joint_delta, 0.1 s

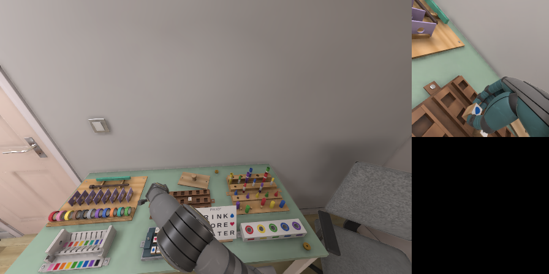R joints -66 44 -29 91 -17 24 62, 490 330 61, 0 0 -100, 100 3 0, 17, tips 13 24 104, 18 53 105, 3 53 105. Torso joints 509. Base. Camera 29 152 723, 84 -8 -53, -9 -100 0

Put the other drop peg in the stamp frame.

R641411643570479410279485t501518494i499488496m500493498 B500500500
